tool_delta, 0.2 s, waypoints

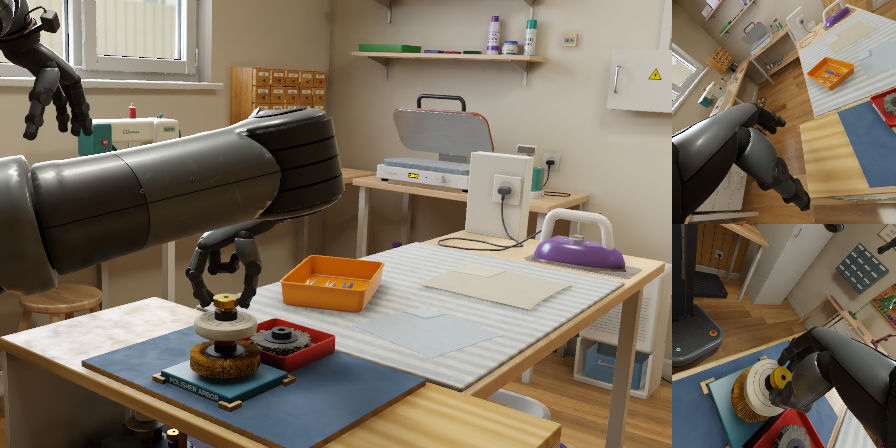R -142 313 1020, 0 100 0, -99 0 10, 37, tips 17 20 124, 26 73 124, 6 73 125, -13 40 66. L -419 98 1145, 0 100 0, -30 0 -95, 96, tips 17 13 122, 29 -106 123, 6 -107 125, -18 -107 121. Camera 1291, 1 19 98, 100 -4 0

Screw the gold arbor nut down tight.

R500500500500501451493t500501500i500496500m500495500r500500500 L499500500500500500500
